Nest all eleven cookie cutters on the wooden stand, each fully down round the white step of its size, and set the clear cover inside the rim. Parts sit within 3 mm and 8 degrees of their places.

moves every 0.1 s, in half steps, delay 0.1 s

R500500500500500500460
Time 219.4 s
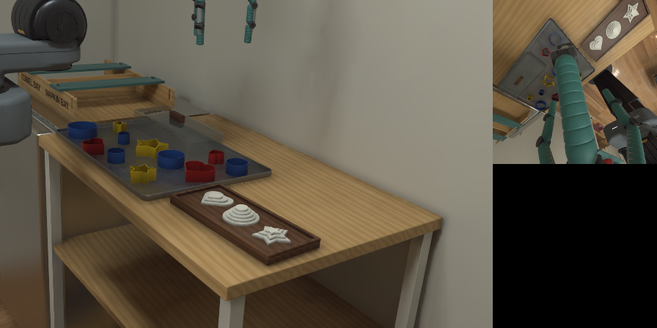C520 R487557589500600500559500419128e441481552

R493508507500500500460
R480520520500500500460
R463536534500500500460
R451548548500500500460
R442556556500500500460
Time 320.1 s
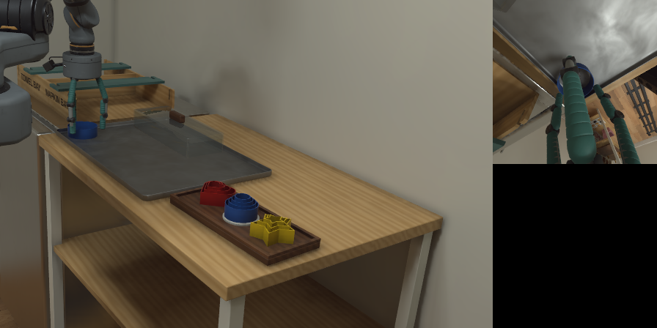C520 R398632658500600500568500426080e397523611

hold
hold
hold
R500500500500500500493
R500498500500500500504
R500480497
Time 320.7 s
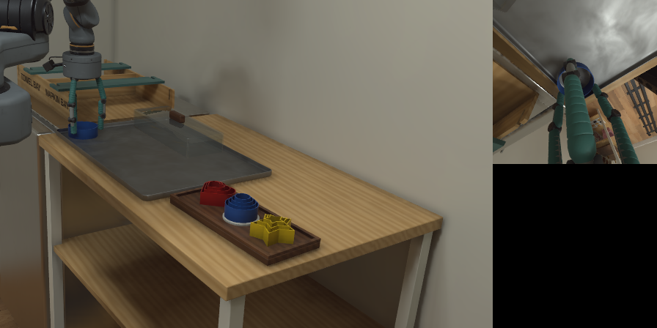C520 R398632658500600500568500426078e397523611

R506462491
R528456467500498500500
R552462443
R566474431498498501500
R570486423498496501500
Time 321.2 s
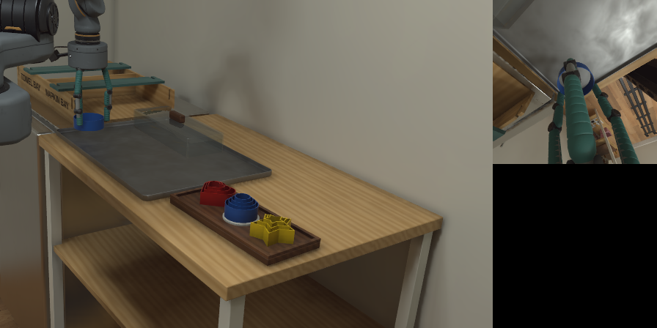C520 R408622648500600501569500427078e404509603

R569492421
R570492423498498501500
R572492421497496500500
R572494421
R572494421497498500500
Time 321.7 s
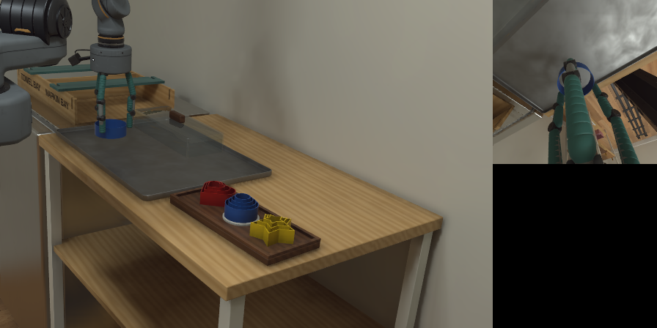C520 R427620626500600501571501430078e419499591

R570492423498498501500
R569492421498496501500
R570492420
R570492423499498498500
R570494423499498498500
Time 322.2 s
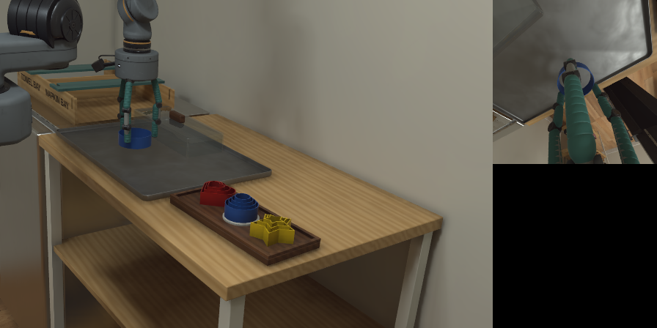C520 R446618604500600501573501432078e433493577

R570494423498496501500
R572492421498496501500
R572492421
R570492423499498498500
R570492423499496498500
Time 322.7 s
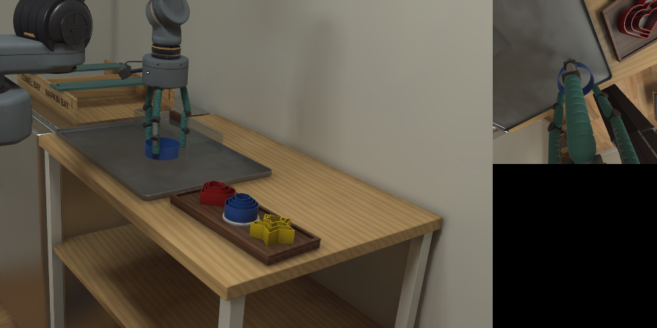C520 R465616582500600501575500434078e447490561

R570492423
R570494423498498501500
R570494423500498500500
R570494423500496500500
R570492423
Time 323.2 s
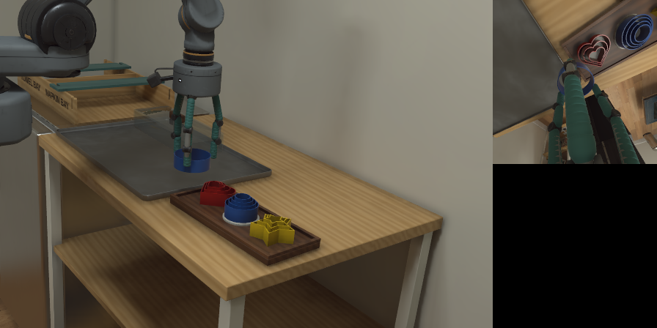C520 R483614561500600501577501437078e459489543

R572492421499498498500
R572494421499498498500
R570496423500496500500
R570502425
R557516439499498498500
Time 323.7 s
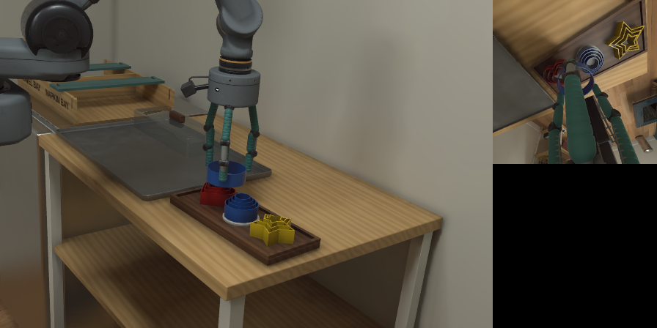C520 R502613539499600501579501439078e469492527

R540528456
R520528480
R506522495
R500514500
R498508501
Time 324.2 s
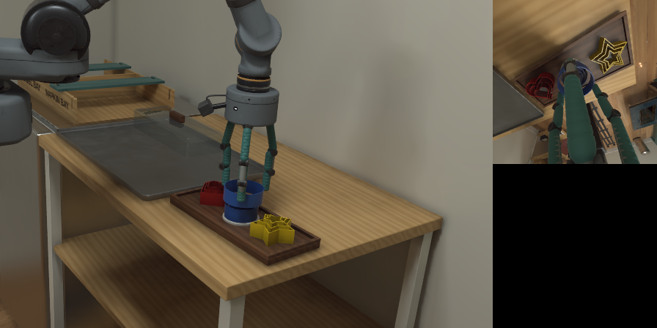C520 R508619533500600500579500439078e475497524

hold
hold
hold
R499516498
R497532500
R500536500502500499500
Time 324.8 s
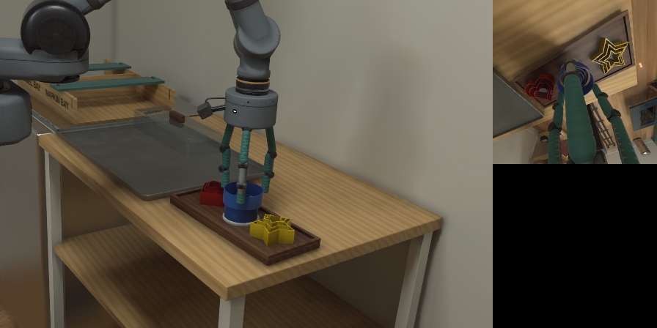C520 R507622533500600500579500439078e477499524

R501530502
R500522500
R500516500
R500512500
R500508500
